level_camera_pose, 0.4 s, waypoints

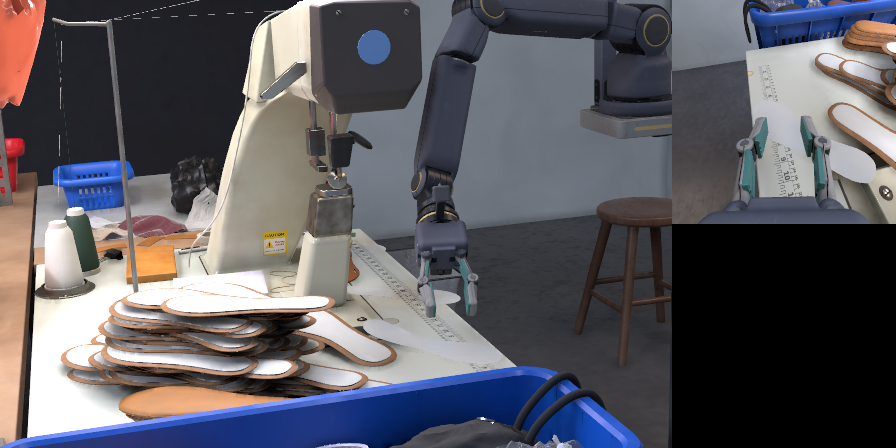R 130 481 1449, 2 53 -85, -100 -1 -3, 43. Camera 1297, -1 24 97, 100 5 0
R533620612502553415400499497043

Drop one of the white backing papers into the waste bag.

R531627608500552414400500500043
